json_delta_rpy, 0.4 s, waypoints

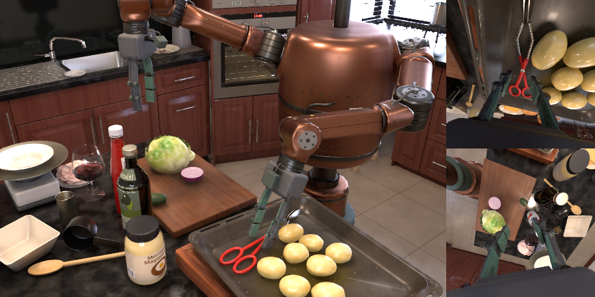R 514 -551 348, 0 0 -100, 98 -19 -1, 60. L 709 -206 81, 29 -31 -91, 73 68 0, 46. Camera 1575 -156 766, -88 -15 -46, -16 99 -1

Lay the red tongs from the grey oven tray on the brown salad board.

{"right": {"position": {"x": 0.2, "y": 0.0, "z": -0.2}}, "left": {"position": {"x": 0.4, "y": 0.5, "z": -14.4}}}
